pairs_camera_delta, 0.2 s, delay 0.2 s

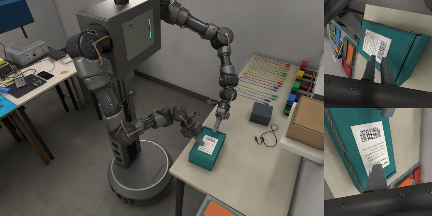R 208 185 1111, 58 77 28, 65 -23 -72, 0. L 290 121 1158, -35 94 -3, 35 16 93, 13. Base. Camera 997, -2 -74 -68

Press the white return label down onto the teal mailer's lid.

R: position x=+0 y=+1 z=+0 rotation rx=+0.0 ry=+0.0 rz=+0.1 | L: position x=+1 y=+1 z=+0 rotation rx=+0.0 ry=+0.0 rz=+0.1 | base forward=+0 left=+0 turn_left=+0.0
